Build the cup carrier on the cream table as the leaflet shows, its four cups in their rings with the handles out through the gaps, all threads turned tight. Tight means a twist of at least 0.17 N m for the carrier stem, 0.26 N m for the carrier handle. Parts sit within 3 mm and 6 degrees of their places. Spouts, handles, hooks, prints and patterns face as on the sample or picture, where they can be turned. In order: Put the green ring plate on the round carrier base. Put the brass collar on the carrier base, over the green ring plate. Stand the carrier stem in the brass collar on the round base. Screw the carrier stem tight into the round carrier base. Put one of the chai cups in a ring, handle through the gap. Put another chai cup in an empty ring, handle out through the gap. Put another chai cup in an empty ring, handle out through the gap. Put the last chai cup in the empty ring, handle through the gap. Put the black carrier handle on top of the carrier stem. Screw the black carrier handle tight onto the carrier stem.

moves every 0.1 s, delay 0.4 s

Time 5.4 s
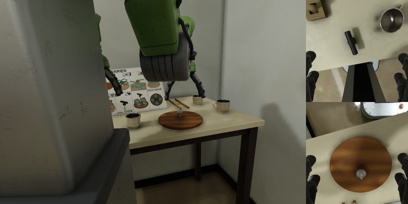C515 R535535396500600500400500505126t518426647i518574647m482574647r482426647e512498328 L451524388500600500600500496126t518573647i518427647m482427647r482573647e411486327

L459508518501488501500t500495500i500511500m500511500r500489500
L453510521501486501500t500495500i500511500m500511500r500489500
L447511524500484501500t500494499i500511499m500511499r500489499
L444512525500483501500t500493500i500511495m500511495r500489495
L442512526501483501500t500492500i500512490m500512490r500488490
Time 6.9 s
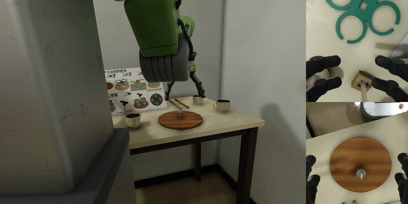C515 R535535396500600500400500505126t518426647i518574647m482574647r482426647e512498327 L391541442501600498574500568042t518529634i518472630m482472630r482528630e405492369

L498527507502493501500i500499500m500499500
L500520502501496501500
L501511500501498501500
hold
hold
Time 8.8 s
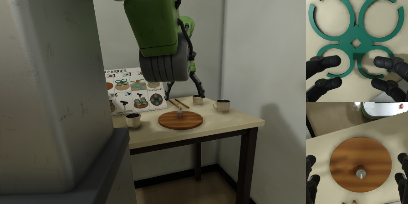C515 R535535396500600500400500505126t518426647i518574647m482574647r482426647e512498327 L387558455500600500556500583045t518531631i518469631m482469631r482530631e403494380

L500516499
L500515499
L500511500
L501508499
L501505499
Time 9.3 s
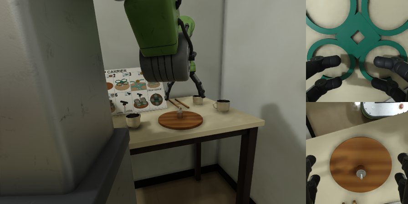C515 R535535396500600500400500505126t518426647i518574647m482574647r482426647e512498327 L389566453500600500556500583045t518531631i518469631m482469631r482530631e404497378

L500503499
L500502499
hold
hold
Lt500494500i500505500m500505500r500495500
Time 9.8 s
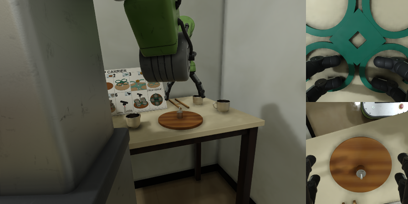C515 R535535396500600500400500505126t518426647i518574647m482574647r482426647e512498327 L389571454500600500556500583045t518531631i518469631m482469630r482530630e404498379

hold
hold
Lt500497500i500505500m500505500r500495500
Li500505500r500495500
Lt500502500i500501500m500501500r500499500
Lt500499498i500506498m500506498r500494498
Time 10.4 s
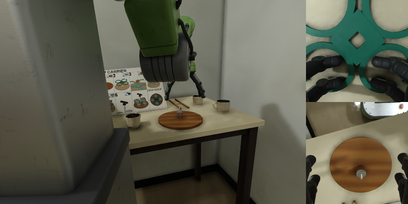C515 R535535396500600500400500505126t518426647i518574647m482574647r482426647e512498327 L389571454500600500556500583038t518526631i518472630m482472630r482527630e404498379

Li500505498m500505498r500495498
Lm500504499
Li500503499r500496499
hold
hold
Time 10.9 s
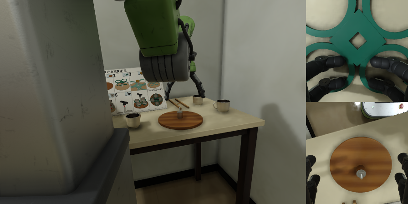C515 R535535396500600500400500505126t518426647i518574647m482574647r482426647e512498327 L389571454500600500556500583034t518526630i518476630m482475630r482525630e404498379

L500493499
L501484499
L500473499
L502467497
L503458494
L507454488
L514454477
L522458466
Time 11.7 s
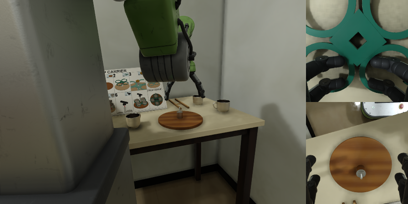C515 R535535396500600500400500505126t518426647i518574647m482574647r482426647e512498327 L389564454500600500556500583034t518526630i518476630m482475630r482525630e404497377

L531470455
L538481451499500499500
L548488457
L555490468
L561491483e519496475
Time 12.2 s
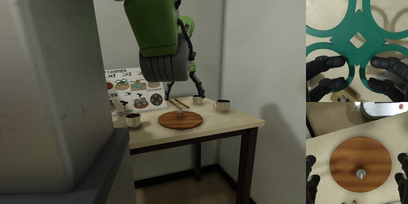C515 R535535396500600500400500505126t518426647i518574647m482574647r482426647e512498327 L392544444500600501556499583034t518526630i518476630m482475630r482525630e406496368

L562492494
L557493502
L549494505
L538495505
L528497503
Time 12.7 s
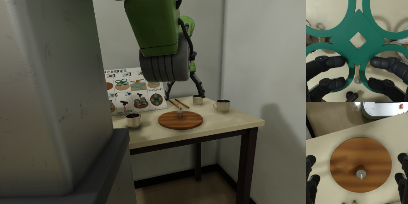C515 R535535396500600500400500505126t518426647i518574647m482574647r482426647e512498328 L415536419500600501556499583034t518526630i518476630m482475630r482525630e414496345

L515498501
hold
L500499499
hold
hold
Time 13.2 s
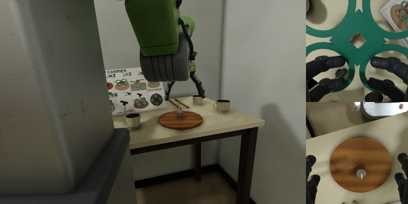C515 R535535396500600500400500505126t518426647i518574647m482574647r482426647e512498327 L435534416500600500556500583034t518526630i518476630m482475630r482525630e417496346

hold
L500500499t500499500m500504498
hold
hold
Lr500495498
hold
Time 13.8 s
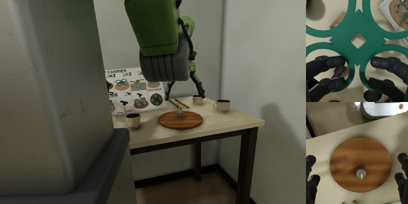C515 R535535396500600500400500505126t518426647i518574647m482574647r482426647e512498327 L436534416500600500556500583034t518526630i518476630m482475630r482525630e417496346

hold
B500498501
B500492503
B500484506
B500475509
B500466513
L504499500 B500458516
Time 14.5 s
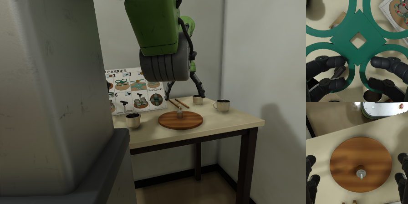C515 R535535396500600500400500505126t518426647i518574647m482574647r482426647e513498328 L436534416500600500556500583034t518526630i518476630m482475630r482525630e418496346

B500452518
B501446520
B501441522
B501437523
B501435524
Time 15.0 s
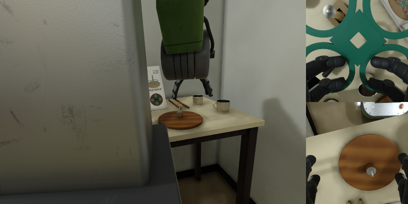C515 R548535399500600500400500501126t518426647i518574647m482574647r482426647e531498329 L447534414500600500553500585034t518526630i518476630m482475630r482525630e435496343

B501434525
B501434525
Lm500503499 B501435524
B501438523
B500442522
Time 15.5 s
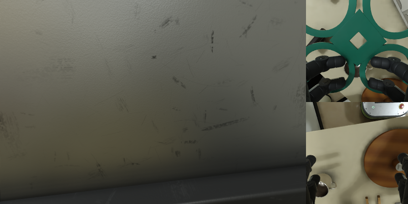C515 R569535404500600500400500493126t518426647i518574647m482574647r482426647e555498333 L468534413500600500546500589034t518526630i518476630m482475630r482525630e458496340

B500447521
B500452518
B501458516
B500466512
B500475509
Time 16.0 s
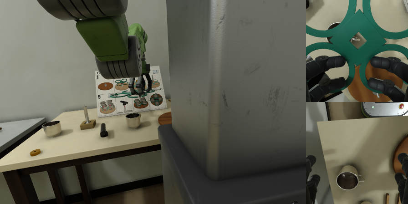C515 R596535414500600500401500484126t518426647i518574647m482574647r482426647e590498342 L494534413500600500538500593034t518526630i518476630m482475630r482525630e493496340

B500484506
B500492503
hold
hold
hold
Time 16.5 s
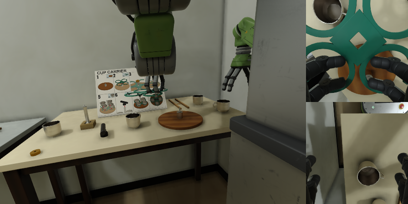C515 R609535419500600500402500480126t518426647i518574647m482574647r482426647e603498347 L507534413500600500534500594034t518526630i518476630m482475630r482525630e507496340

hold
hold
L502505502
L502511505e500503503
L502517508e501504505
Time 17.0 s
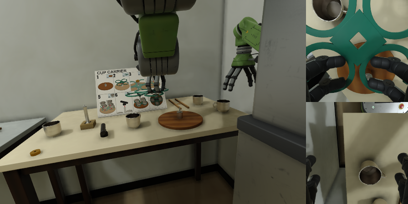C515 R609535419500600500402500479126t518426647i518574647m482574647r482426647e605498347 L508534413500600500533500594034t518526630i518476630m482475630r482525630e508496340

Re500499500 L503521509e501509506
L504524510501499500500
L504524511
L503521510
L503516507
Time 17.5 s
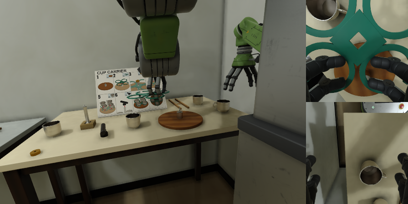C515 R610535420500600500402500479126t518426647i518574647m482574647r482426647e605498347 L509538415500600500533500594034t518526630i518476630m482475630r482525630e509497342

L502509503
hold
hold
hold
hold
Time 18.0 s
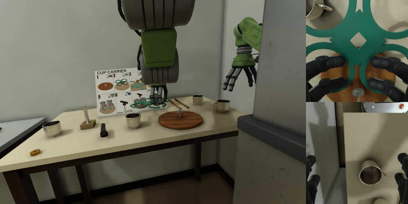C515 R610535420500600500402500479126t518426647i518574647m482574647r482426647e605498347 L511550421500600500532500595034t518526630i518476630m482475630r482525630e509502345

hold
L510499494500504501500
L521499488500510501500
L534500481500516500500
L542499477500519500500
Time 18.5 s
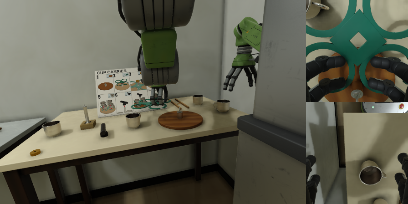C515 R610535419500600500402500479126t518426647i518574647m482574647r482426647e605498347 L511550421500600500532500595034t518526630i518476630m482475630r482525630e509502345

L545500474500521500500
L544501475500521500500
L537503480499518499500
L528505485499514499500
L517510491500508499500
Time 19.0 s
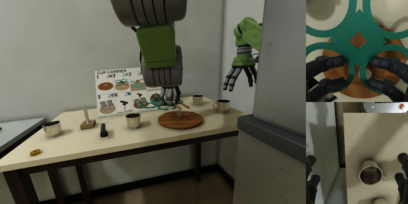C515 R610535419500600500402500479126t518426647i518574647m482574647r482426647e605498347 L526550414499600500554500584034t518526630i518476630m482475630r482525630e511503340

L508513495
L503513498
L500510499
L499506499r500495497
hold
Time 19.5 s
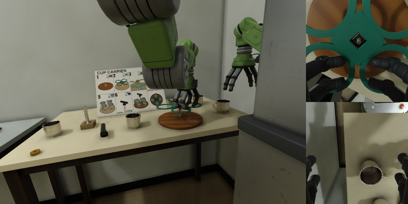C515 R610535420500600500402500479126t518426647i518574647m482574647r482426647e605498347 L541555406499600500573500568034t518526630i518476630m482475630r482525630e513504335

hold
hold
hold
L500500498m500503500
L500501498
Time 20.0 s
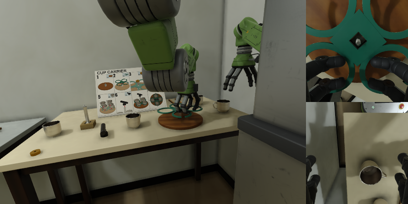C515 R610535419500600500402500479126t518426647i518574647m482574647r482426647e605498347 L541558406500600500573500569034t518526630i518476630m482475630r482525630e513505335

L500503498
L500504499r500495498
L500504499
L500503499500500500500
Lm500504499
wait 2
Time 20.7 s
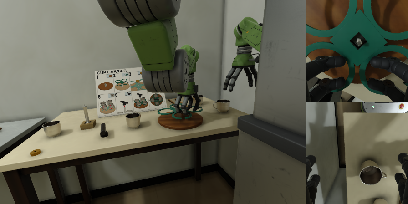C515 R610535419500600500402500479126t518426647i518574647m482574647r482426647e605498347 L541559406500600500573500569034t518526630i518476630m482475630r482525629e512506335

Li500502499m500502499r500498499
Lt500499500i500500501m500500501r500499500
Lt500501500i500499500m500499500r500501500
Lt500502500i500498500m500498500r500502500
Lt500503500i500497500m500497500r500503500
Lt500504500i500497500m500497500r500503500
Li500496500m500497500
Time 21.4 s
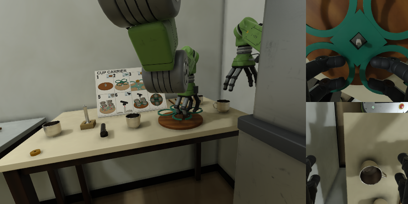C515 R610535419500600500402500479126t518426647i518574647m482574647r482426647e605498347 L541560406500600500573500569034t518526630i518476631m482475631r482525630e513506335

Lr500502501
hold
hold
L500497499r500501500
L500492499r500501500
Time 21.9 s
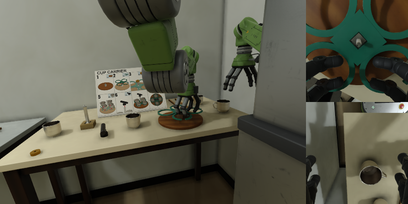C515 R610535419500600500402500479126t518426647i518574647m482574647r482426647e605498347 L541560405500600500573500569043t518530630i518472631m482471631r482528630e512506335

L500484499
L500475499
L499472499
L500473499
L500481499
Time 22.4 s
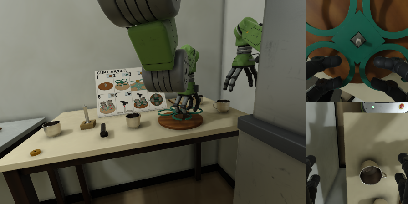C515 R610535419500600500402500479126t518426647i518574647m482574647r482426647e605498347 L541558405500600500573500569045t518531630i518470631m482470631r482530630e513506335

L500491499
hold
hold
Lt500500501
L500499499t500504506i500495506m500494506r500505506
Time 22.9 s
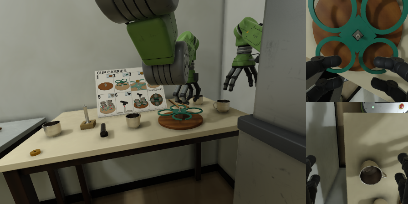C515 R610535419500600500402500479126t518426647i518574647m482574647r482426647e605498347 L541546406500600500573500569045t518531630i518470631m482470631r482530630e513501336

Lt500514513i500481514m500481514r500519514
Lt500530516i500466516m500466516r500534516
Lt500534510i500463509m500464509r500536509
Lt500527503
Lt500515499m500488499r500511499
Lm500496500r500504500
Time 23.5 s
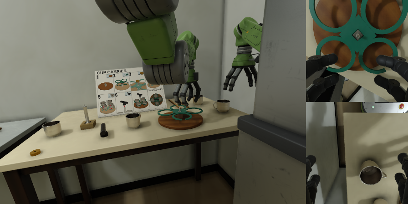C515 R610535419500600500402500479126t518426647i518574647m482574647r482426647e605498347 L541546406500600500573500569079t518546644i518451644m482451644r482549644e513501336

Li500499500
L498499499t500495500i500503500m500504500r500496500
L493495500t500488500i500509500m500510500r500489500
L486492501t500488500i500512500m500512500r500488500
L476492501t500490500i500512500m500511500r500488500
L468495501t500494500i500512500m500511500r500488500
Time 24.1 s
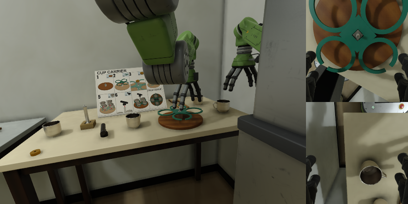C515 R610535419500600500402500479126t518426647i518574647m482574647r482426647e605498347 L541546406500600500573500569126t518574646i518426646m482426647r482574646e513501336

L459497503t500495500i500512500m500511500r500488500
L452498504t500496500i500512500m500511500r500488500
L445499503t500494500i500512500m500511500r500488500
L439499502t500493500i500512500m500511500r500488500
L436500499t500492500i500512500m500512500r500488500
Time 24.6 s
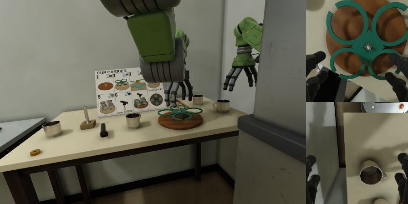C515 R610535419500600500402500479126t518426647i518574647m482574647r482426647e605498347 L528543407500600500573500569096t518557647i518446647m482445647r482554647e511499334

L435499496t500491500i500512500m500512500r500488500
L434500493t500491500i500512500m500512500r500488500
L434500490t500491500i500505500m500511500r500495500
L435500487t500490500i500505500m500505500r500495500
L436499485t500488500i500503500m500504500
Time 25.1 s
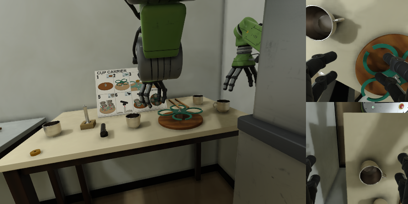C515 R610535419500600500402500479126t518426647i518574647m482574647r482426647e605498347 L497543407501600500573499569067t518546647i518463647m482462647r482536647e507497333

L436499482t500498499i500504499m500504499r500496499
L436499480t500494498i500513497m500513497r500488497
L438499477t500496500i500501500m500501500r500499500
L439499475t500493499i500506499m500506499r500494499
L440499471t500500501i500495501m500494501r500505501
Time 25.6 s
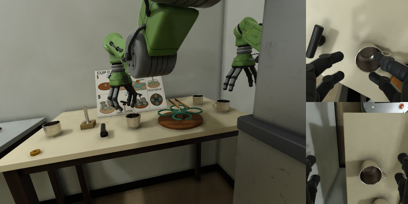C515 R610535419500600500402500479126t518426647i518574647m482574647r482426647e605498347 L467543401501600500573499569045t518532647i518471647m482471647r482528647e503496335

L442499468t500500501i500496501r500504501
L444500465r500505501
L445500463t500499500
L447500460
L449501459
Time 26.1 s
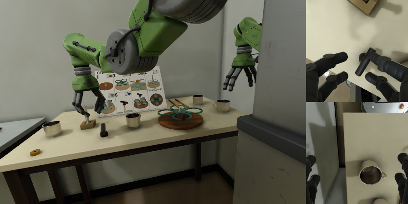C515 R610535419500600500402500479126t518426647i518574647m482574647r482426647e605498347 L435543388501600500573499569036t518528646i518476646m482476646r482524646e494493338

L454506462
L459512466
L469519475
L479524483
L490523492
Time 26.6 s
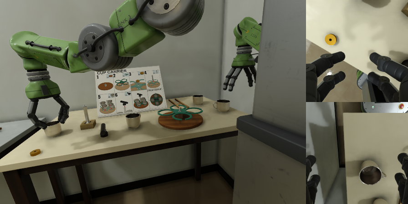C515 R609535419500600500402500479126t518426647i518574647m482574647r482426647e605498347 L406544366501600500573499569039t518527647i518473647m482473646r482527646e476490337

L497518497
L501510500
hold
hold
hold
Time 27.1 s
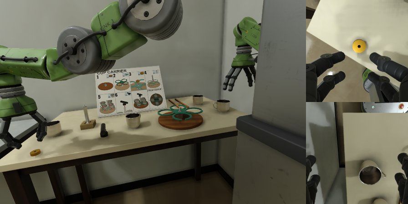C515 R609535419500600500402500479126t518426647i518574647m482574647r482426647e605498347 L396555358501600500573499569039t518527647i518473647m482473646r482527646e469491336

hold
hold
hold
L501498499
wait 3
L502505501
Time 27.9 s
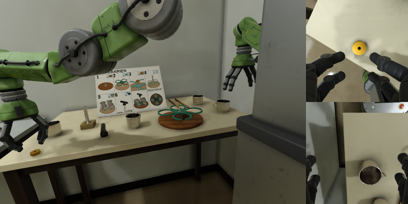C515 R609535419500600500402500479126t518426647i518574647m482574647r482426647e605498347 L396556358500600500573500569039t518527647i518473647m482473646r482527646e470492336

L503511503
L503517503
L501519501
L501518499
L501513499
L501508499
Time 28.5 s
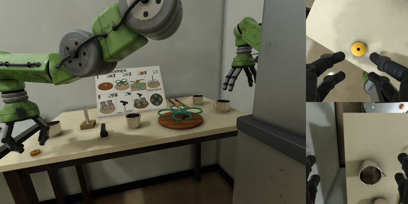C515 R609535419500600500402500479126t518426647i518574647m482574647r482426647e605498347 L396559359500600500573500569039t518527647i518473647m482473646r482527646e470493337

L501505499
L501502499
hold
hold
Lt500497500i500502500m500502500r500498500
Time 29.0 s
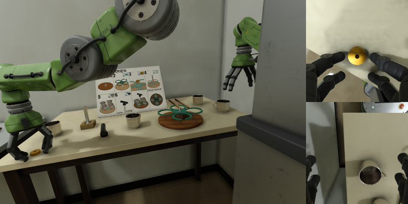C515 R609535419500600500402500479126t518426647i518574647m482574647r482426647e605498347 L396567360500600500573500569039t518527647i518473647m482473646r482527646e469495337

Lt500495500i500505500m500504500r500496500
Lt500495500
Lt500495500i500505500m500504500r500496500
Lt500495500i500505500m500504500r500496500
Lt500495500m500504500r500496500
Lt500501500i500499500m500504500r500496500
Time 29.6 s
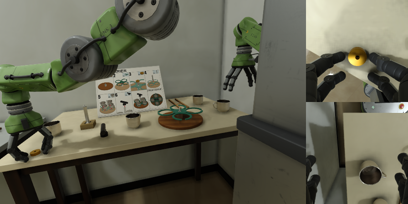C515 R609535419500600500402500479126t518426647i518574647m482574647r482426647e605498347 L396567360500600500573500569033t518524647i518475646m482475646r482525646e469495337

Lt500501500m500504501r500496501
Lm500504501r500496501
Lm500505500r500495500
Lm500506500r500494500
Lm500506500r500494500
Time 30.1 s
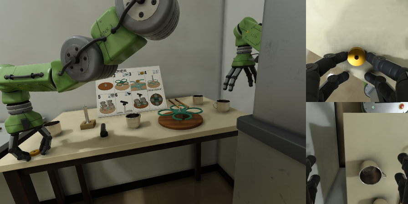C515 R610535419500600500402500479126t518426647i518574647m482574647r482426647e605498347 L396567360500600500573500569027t518520647i518477647m482480646r482520646e469495337

Lm500505500r500495500
Lm500506500r500495500
Lm500506500r500495500
Lm500505500r500495500
Lm500505500r500495500
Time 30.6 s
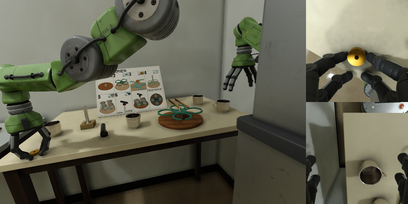C515 R610535419500600500402500479126t518426647i518574647m482574647r482426647e605498347 L396567360500600500573500569029t518521647i518476647m482486647r482514647e469495337

Lt500497499i500503499m500503499r500497499
Lt500493498i500509498m500508496r500493496
Lt500489497i500514496m500512494r500488494
Lt500490497i500514496m500513494r500487494
hold
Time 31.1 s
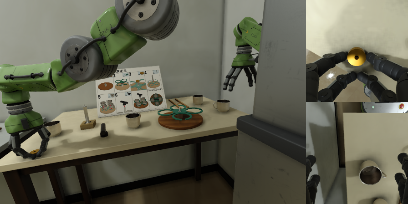C515 R610535419500600500402500479126t518426647i518574647m482574647r482426647e605498347 L396567360500600500573500569029t518521647i518476647m482493647r482507647e469495337

hold
L502492499
L503483500
L508475505
L517474510
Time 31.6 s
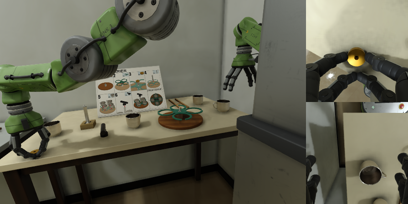C515 R609535419500600500402500479126t518426647i518574647m482574647r482426647e605498347 L396567360500600500573500569024t518519646i518478646m482495646r482506646e469495337

L528476518
L537480524
L546486530
L551490534
L554492536
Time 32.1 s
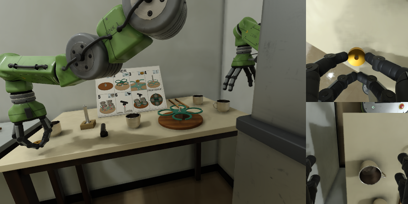C515 R609535419500600500402500479126t518426647i518574647m482574647r482426647e605498347 L402557364499600500573500569024t518519646i518478646m482495646r482506646e475494337

L555493535
L556493535
L557493533
L559493531
L560493529
